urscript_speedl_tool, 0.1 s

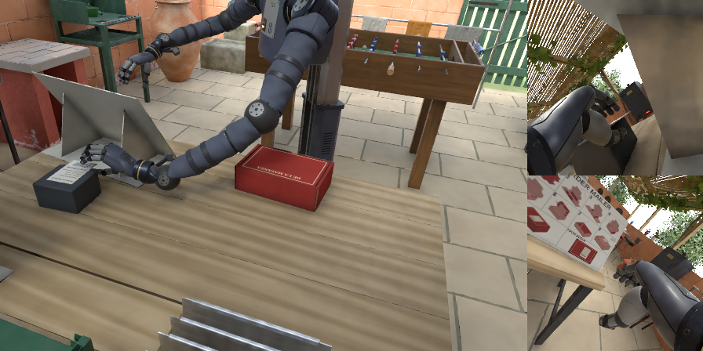R -491 510 1509, -25 91 -34, -53 -42 -73, 77, tips 15 1 124, 21 93 126, 4 93 125, -13 93 122, -27 93 108. L -455 564 949, -88 45 13, 44 89 -6, 34, tips 15 -22 124, 21 -71 125, 4 -71 125, -13 -71 121, -27 -74 109. Base. Camera 1422, 3 52 85, 100 -5 0

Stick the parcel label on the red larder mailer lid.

speedl(in_tool([0.000, 0.000, 0.000, 0.00, 0.00, 0.00]), a=5) # right
rq_move(49) # right
set_thumb([0.000, 0.000, 0.000]) # right
set_index([0.000, 0.000, 0.000]) # right
set_middle([0.000, 0.000, 0.000]) # right
set_ring([0.000, 0.000, 0.000]) # right
set_little([0.000, 0.000, 0.000]) # right
speedl(in_tool([-0.002, -0.038, 0.068, 0.00, 0.00, 0.00]), a=5) # left
rq_move(187) # left
set_thumb([0.000, 0.000, 0.000]) # left
set_index([0.000, 0.000, 0.000]) # left
set_middle([0.000, 0.000, 0.000]) # left
set_ring([0.000, 0.000, 0.000]) # left
set_little([0.000, 0.000, 0.000]) # left
set_base([0.000, 0.000, 0.00])
